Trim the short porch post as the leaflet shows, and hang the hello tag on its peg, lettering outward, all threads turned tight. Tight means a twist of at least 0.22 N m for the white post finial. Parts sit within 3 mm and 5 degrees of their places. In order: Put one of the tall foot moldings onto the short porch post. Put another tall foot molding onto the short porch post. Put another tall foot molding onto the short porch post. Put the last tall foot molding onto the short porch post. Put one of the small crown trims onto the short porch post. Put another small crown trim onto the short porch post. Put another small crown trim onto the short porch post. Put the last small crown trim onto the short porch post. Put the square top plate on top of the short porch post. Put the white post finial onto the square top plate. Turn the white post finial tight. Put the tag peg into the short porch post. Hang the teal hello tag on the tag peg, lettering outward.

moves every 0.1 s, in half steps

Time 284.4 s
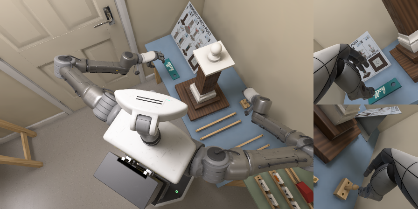C568 R619807377531594513459501591017t515527634i516574635m506547581r489543571e630709278 L477784432534593516416537461054t513484634i525414635m506414635r489414631e362716387

R504508499502498499500
hold
R499498498
hold
hold
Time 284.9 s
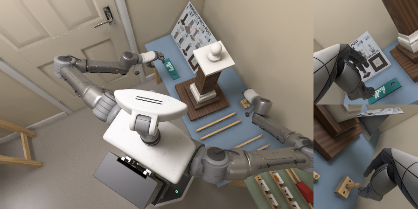C568 R620809377531594514459500591017t515527634i516574635m506547581r489543571e630711278 L477784432534593516416537461054t513484634i525414635m506414635r489414631e362716387

R498498501
hold
hold
hold
R500508500
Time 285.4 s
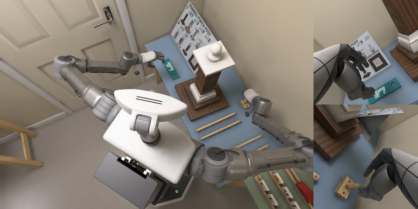C568 R620809378531594514459500591017t515527634i516574635m506547581r489543571e630711278 L477784432534593516416537461054t513484634i525414635m506414635r489414631e362716387

R503520501
R506536504500498500500
R510546505
R513546506502500499500
